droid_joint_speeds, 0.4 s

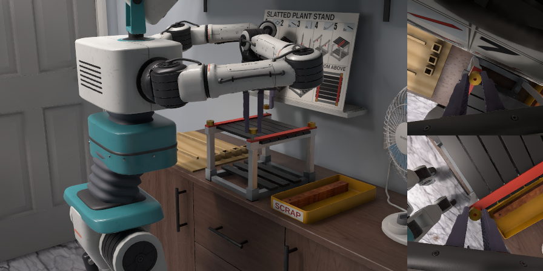R joints 97 36 -83 116 -80 97 -151, 376 -118 227, 0 0 -100, 79 -62 0, 24. L joints 100 11 -96 49 -80 93 -104, 603 116 227, 0 0 -100, 62 -78 0, 24. Torso joints 387. Base. Camera -528 -1361 642, 49 83 -27, 86 -51 -2

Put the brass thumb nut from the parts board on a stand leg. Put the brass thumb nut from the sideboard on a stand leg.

[-0.05, 0.01, -0.03, 0.02, -0.06, -0.04, 0.00, 1.00, -0.04, 0.02, -0.01, 0.04, -0.02, -0.05, 0.02, 1.00, 0.000, 0.000, 0.000, 0.000]
